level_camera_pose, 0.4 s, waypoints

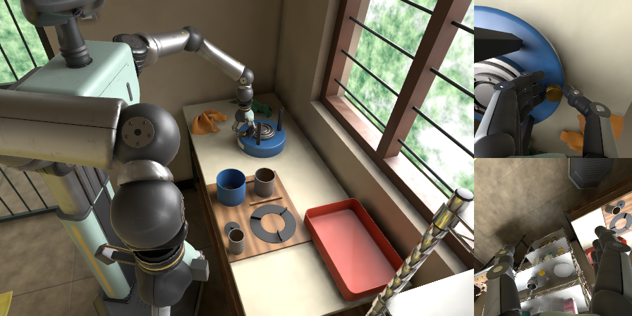R -92 504 209, 0 100 0, 12 0 99, 126, tips 0 -75 145, 23 74 147, 0 74 147, -23 74 147. L 42 998 1259, 0 100 -1, -98 0 -18, 29, tips 0 24 145, 23 -22 147, 0 -23 147, -23 -22 147. Base. Camera 1089, 0 68 73, 100 -1 0
R477626302500600500512500599126t500500500i500500500m500500500r500500500 L510750565500600499402500482029t500500500i500500500m500500500r500500500 B500500500

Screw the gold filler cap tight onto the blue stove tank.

L511750565500600499408500461029m500501500
